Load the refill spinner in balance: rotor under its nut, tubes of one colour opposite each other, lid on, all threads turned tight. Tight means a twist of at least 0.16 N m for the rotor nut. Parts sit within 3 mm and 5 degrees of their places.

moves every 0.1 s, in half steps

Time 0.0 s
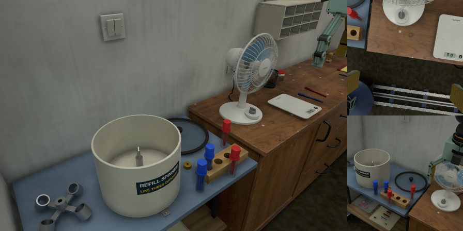C532 R636570455500600500579500562176e625421356

R500500500500500500497
R485502494
R463506486500498500491
R434508476
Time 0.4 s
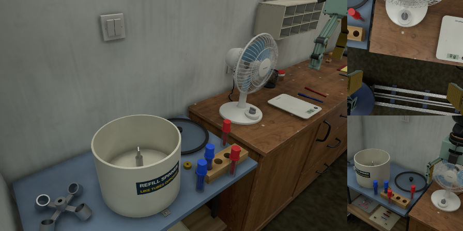C532 R631571453500600500578500562167e623420355

R410510468500498500493
R393512460500496500500
R386514458500496500493
R382516456498496501500
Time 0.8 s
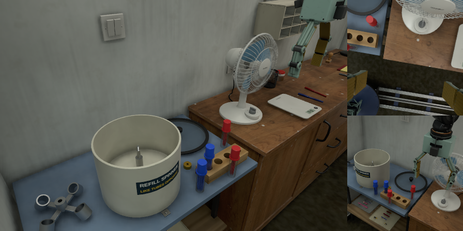C532 R609573444501600501577498564153e613417351

R381516457500496503492
R381516457498496504500
R380514456498496504493
R380516456498496504500
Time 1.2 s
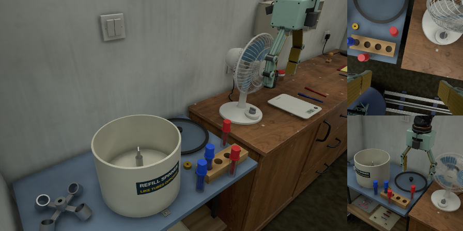C532 R583577435502600501575498566138e601415347

R380516456498496504493
R381516457498496504500
R380516456498496504493
R378516454497496505500
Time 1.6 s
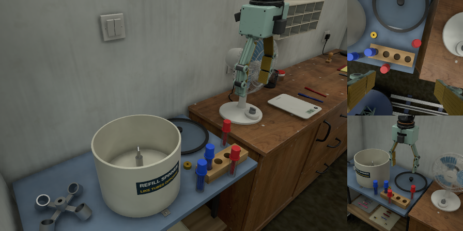C532 R558580425502600501573498568125e588415344

R380516456497496505493
R381516457498496504500
R380516456499496506493
R378516457499496506500
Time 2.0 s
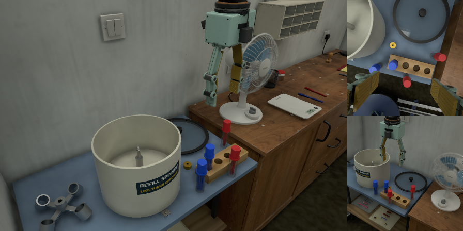C532 R533583416502600501572498570111e575417341

R380516456498496504493
R380516456497496505500
R380518456497496505493
R379516459499496506500
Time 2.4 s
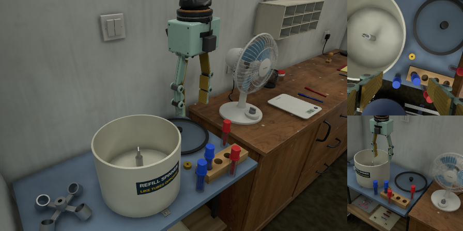C532 R508587407502600500570498572097e561421339

R378516457499496506493
R378516457498496504500
R379518459498496504493
R380518456498496504500
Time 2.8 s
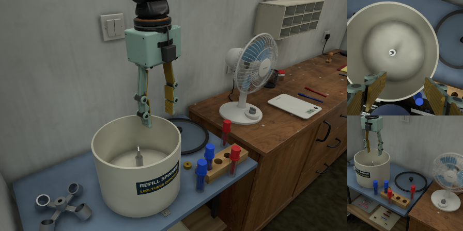C532 R483590397502600500568498574083e546426336

R380516456499496506493
R378516457499496506500
R378516457499496506493
R378516457498496504500
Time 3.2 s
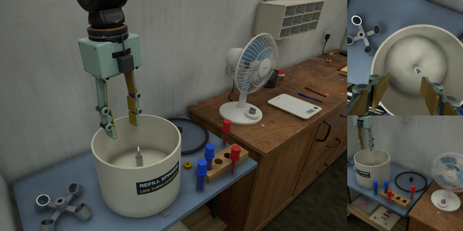C532 R458593388502600500566498575069e531433332

R378518457498494504493
R379518459
R379518459499496506493
R379524459499496506500
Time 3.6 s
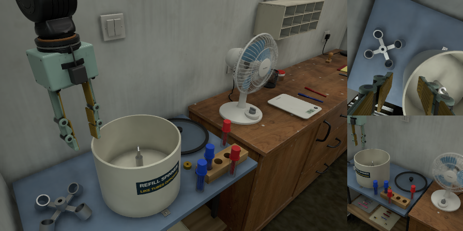C532 R433597378502600500563499577055e516443329

R384538458501496504496
R396560463501496504500
R414584469499494506500
R439606482499494506500
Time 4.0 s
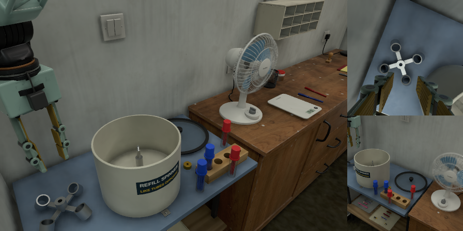C532 R414608371503600500561498579051e500458326

R464620490499494506500
R483618495
R496608501
R500582503502498506500
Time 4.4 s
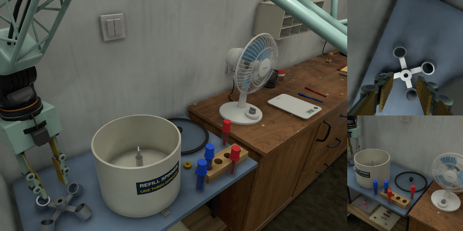C532 R409634369502600499559499581051e490473329

R501560504
R501532502
R501512502
hold
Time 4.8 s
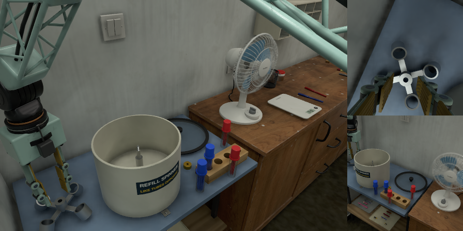C532 R409640370500600500558500581051e488477330

hold
R503514500
R507528499
R506540501
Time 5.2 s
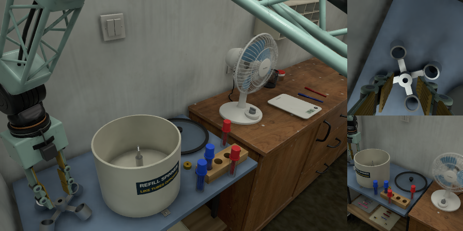C532 R410644370500600500558500581051e487478331

R503540500
R500532500
R502524499
R500512500
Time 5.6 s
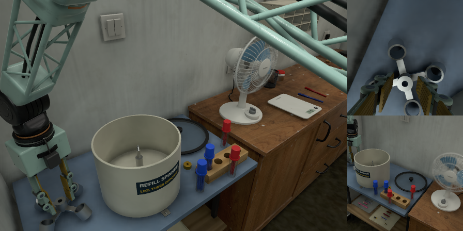C532 R410650370500600500558500581051e486482332

hold
hold
R500498500500500500460
R500500500500500500460
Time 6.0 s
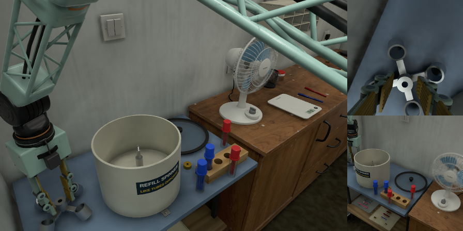C532 R410650370500600500558500581046e485482332

R500500500500500500460
R502500499500500500461
hold
R500500500
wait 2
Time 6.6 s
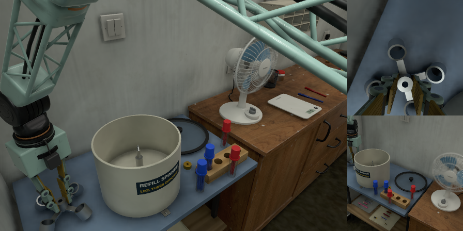C532 R410650370500600500558500581029e485482332

hold
R500478500
R500454500
R500422500500504500500
R500406500500508500500
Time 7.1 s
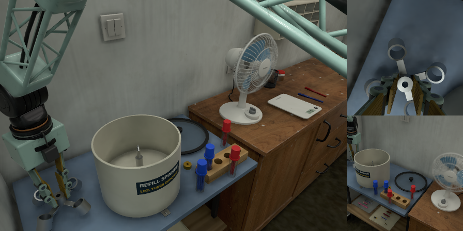C532 R410642370499600501559500581029e488476331

R500388500499514498500
R498378501499516498500
R498374501499518498500
R500374500499520498500
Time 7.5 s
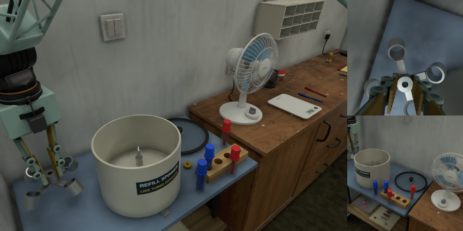C532 R410617370499600501568500574029e496463327

R507376502499522498500
R516382507499522498500
R547406524499522498500
R578438540499524498500
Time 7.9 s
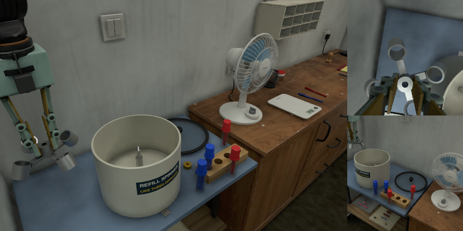C532 R415594372500600501578500562029e506450324

R603470551497522500500
R611488554499520498500
R614498555499520496500
R612498553499520496500
